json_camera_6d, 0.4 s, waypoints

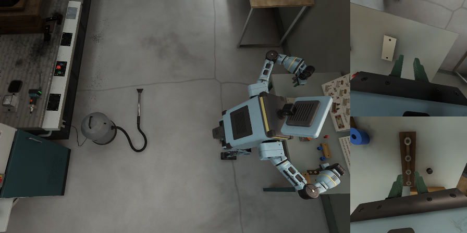R 1187 458 1659, 2 34 94, 23 91 -33, 30. L 1083 -294 1816, 2 34 94, -3 -94 34, 27. Base. Camera 1793, -2 -35 -94
{"right": {"position": [1.187, 0.458, 1.659], "rotation": [0.972, -0.225, 0.063, 0.233, 0.914, -0.333], "gripper": 0.030}, "left": {"position": [1.083, -0.294, 1.816], "rotation": [-0.999, 0.039, 0.011, -0.032, -0.939, 0.342], "gripper": 0.027}, "base": [0.000, 0.000, 0.000]}

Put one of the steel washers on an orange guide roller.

{"right": {"position": [1.186, 0.468, 1.687], "rotation": [0.972, -0.223, 0.066, 0.233, 0.911, -0.341], "gripper": 0.030}, "left": {"position": [1.083, -0.294, 1.817], "rotation": [-0.999, 0.038, 0.011, -0.032, -0.939, 0.342], "gripper": 0.027}, "base": [0.000, 0.000, 0.000]}
